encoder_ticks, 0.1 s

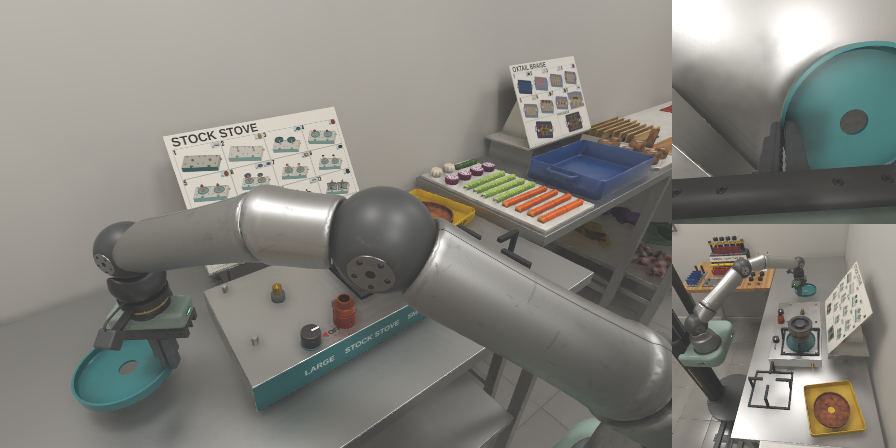R joints -45 55 -10 55 9 71 67, 561 440 71, -1 -1 -100, 52 85 -1, 3. Torso joints 495. Camera 63 417 569, 73 -46 -51, -54 -84 -2
1538,2676,1934,2678,2147,2851,2815,3,495

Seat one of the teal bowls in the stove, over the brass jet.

1561,2597,1931,2779,2141,2823,2774,0,495
